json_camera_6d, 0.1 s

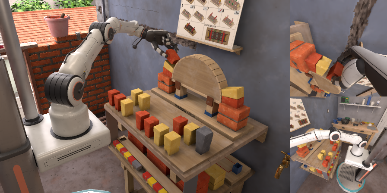R 155 -265 1436, 51 74 -43, 82 -27 51, 50, tips 23 30 177, 33 101 178, 9 101 178, -15 61 80, -31 60 72. Base. Camera 709, -1 -89 -46
{"arm": {"position": [0.155, -0.265, 1.436], "rotation": [-0.262, 0.611, 0.747, 0.819, -0.268, 0.507], "gripper": 0.050, "thumb": [0.023, 0.030, 0.177], "index": [0.033, 0.101, 0.178], "middle": [0.009, 0.101, 0.178], "ring": [-0.015, 0.061, 0.080], "little": [-0.031, 0.060, 0.072]}, "base": [0.000, 0.000, 0.000]}

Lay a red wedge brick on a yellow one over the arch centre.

{"arm": {"position": [0.159, -0.261, 1.440], "rotation": [-0.255, 0.627, 0.736, 0.812, -0.275, 0.515], "gripper": 0.035, "thumb": [0.024, 0.061, 0.169], "index": [0.032, 0.084, 0.174], "middle": [0.008, 0.087, 0.173], "ring": [-0.015, 0.062, 0.079], "little": [-0.031, 0.059, 0.072]}, "base": [0.000, 0.000, 0.000]}
